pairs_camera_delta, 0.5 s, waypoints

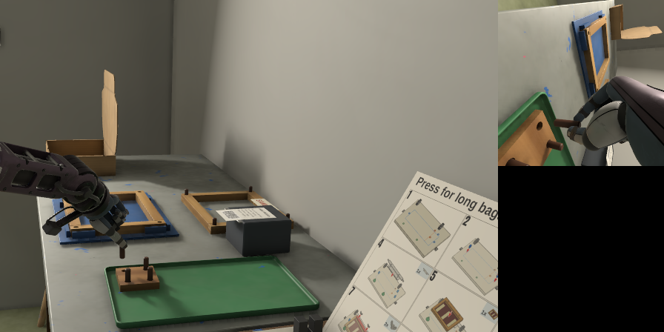R -238 141 1161, 53 75 39, -37 -22 90, 0, tips 13 31 104, 13 49 105, 5 37 59, -8 33 52, -18 33 47. Base. Camera 474, 5 -97 -22

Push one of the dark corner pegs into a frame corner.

position x=-61 y=-45 z=+80 rotation rx=+1.6 ry=-16.8 rz=-2.8 thumb thumb_x=+0 thumb_y=+7 thumb_z=-2 index index_x=+1 index_y=-7 index_z=-2 middle middle_x=+0 middle_y=+0 middle_z=-4 ring ring_x=+0 ring_y=+0 ring_z=-2 little little_x=+0 little_y=+0 little_z=-2 | base forward=+0 left=+0 turn_left=+0.0
